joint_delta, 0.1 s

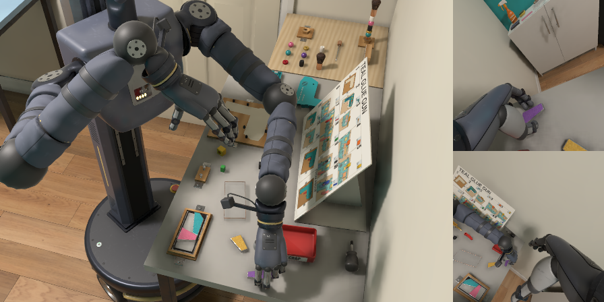R joints 111 41 -61 100 -85 96 -150, 480 -131 433, 1 0 -100, 83 56 1, 96, tips 15 -12 123, 21 106 124, 4 106 125, -13 107 122, -28 104 102. L joints 69 7 -78 65 60 -53 13, 628 -91 15, 0 0 -100, -69 72 0, 31, tips 15 -24 124, 23 -70 126, 6 -70 125, -10 -40 66, -22 -39 59. Torso joints 612. Base. Camera 1003 -591 1099, -49 49 -72, 71 71 0

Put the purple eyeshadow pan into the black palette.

L500500500500500501500499t500499500i500503500m500502500r499500500l500500500 B500500500
